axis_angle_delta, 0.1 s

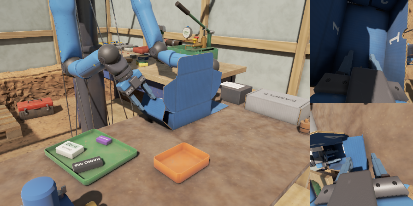R 490 -153 117, 37 44 -82, -13 -85 -51, 54. L 529 95 21, -8 -59 -81, -99 14 0, 45. Base. Camera 1081 -767 440, -62 70 -36, 75 66 0

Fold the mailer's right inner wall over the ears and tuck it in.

right position: 0.3 3.1 -0.5; rotation: 0.29 -0.84 -0.46 7.9; gripper: 6.4
left position: -0.1 -0.1 -0.8; rotation: -0.96 0.25 -0.16 1.3; gripper: 4.6
base: 0.0 0.0 0.0
